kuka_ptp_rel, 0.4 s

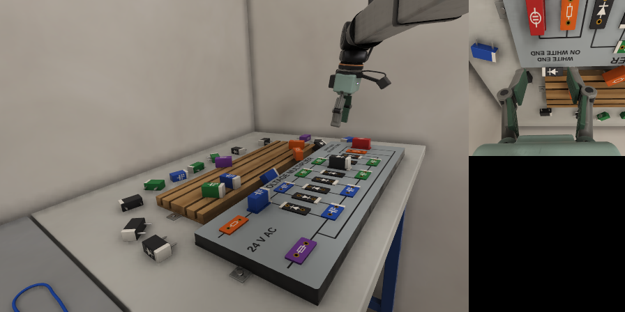R joints 61 88 226 226 8 -82 119, 534 -800 102, 16 -2 -99, 0 100 -2, 56. Torso joints 702. Base. Camera 279 -12 256, 63 -72 -30, -77 -63 -9

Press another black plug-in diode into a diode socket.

PTP_REL {A1 -1.12, A2 -1.22, A3 4.3, A4 4.3, A5 3.68, A6 2.45, A7 0.38}
